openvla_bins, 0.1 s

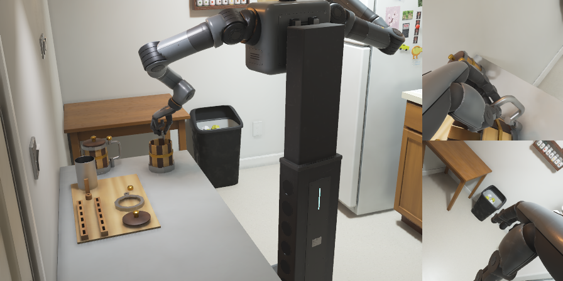R 537 -528 2165, 3 94 34, -49 -28 82, 96, tips 17 -13 122, 29 106 123, 6 107 125, -18 107 121. L -216 -38 2002, -1 93 37, 100 3 -5, 6, tips 17 -38 121, 25 -60 124, 6 -61 123, -14 -43 56. Base. Camera 1603, -3 -94 -34

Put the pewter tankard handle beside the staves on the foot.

128 128 128 128 128 128 255 128 128 128 128 128 128 128 128 128 128 128 128 128 129 129 128 128 128 0 128 128 128 128 128 128 128 128 128 128 128 128 128 128 128
